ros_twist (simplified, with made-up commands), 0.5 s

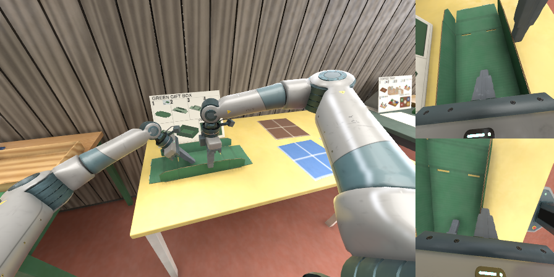R 555 -170 66, -1 0 -100, -100 6 1, 0. L 650 -103 19, -4 -60 -80, -100 7 -1, 0. Base. Head -17 35. Camera 137 -26 520, 78 -24 -58, -30 -95 0

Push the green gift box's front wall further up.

right_twist: {linear: {x: 0.045, y: -0.003, z: -0.020}, angular: {x: 0.00, y: 0.00, z: 0.00}}
right_gripper: {position: 0.000}
left_twist: {linear: {x: 0.000, y: 0.000, z: 0.000}, angular: {x: 0.00, y: 0.00, z: 0.00}}
left_gripper: {position: 0.000}
cmd_vel: {linear: {x: 0.000, y: 0.000}, angular: {z: 0.000}}
head: {pan: 0.00, tilt: 0.00}
